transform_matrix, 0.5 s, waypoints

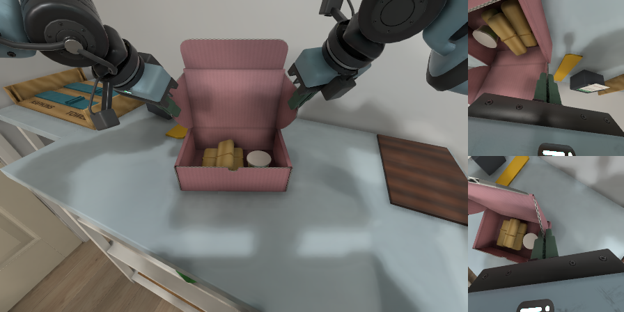R 605 -128 166, 53 23 -81, 42 -91 1, 2. L 608 129 147, 56 -28 -78, 46 89 1, 2. Base. Head 0 40. Camera 230 -1 333, 77 0 -64, 0 -100 0
right matrix: 0.734 0.419 0.535 0.605 0.347 -0.908 0.235 -0.128 0.584 0.013 -0.812 0.166; gripper: 0.002
left matrix: -0.691 0.461 0.556 0.608 0.369 0.887 -0.277 0.129 -0.621 0.014 -0.784 0.147; gripper: 0.002
base: 0.000 0.000 0.000
head: -0.001 0.692

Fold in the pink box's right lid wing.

right matrix: 0.725 -0.082 0.684 0.588 -0.073 -0.996 -0.042 -0.099 0.685 -0.019 -0.728 0.156; gripper: 0.003
left matrix: -0.696 -0.038 0.717 0.593 -0.036 0.999 0.019 0.101 -0.717 -0.012 -0.697 0.135; gripper: 0.003
